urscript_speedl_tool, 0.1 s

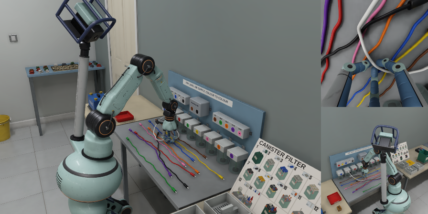R 57 857 1571, -1 100 0, 85 0 53, 10, tips 0 -13 147, 11 6 147, -12 7 147. Base. Camera 871, 0 37 93, 100 0 0

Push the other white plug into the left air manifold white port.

speedl(in_tool([0.000, 0.000, 0.000, 0.00, 0.00, 0.00]), a=5)
rq_move(254)
set_thumb([0.000, 0.013, 0.000])
set_index([-0.012, -0.007, 0.000])
set_middle([0.010, -0.008, 0.000])
set_base([0.000, 0.000, 0.00])
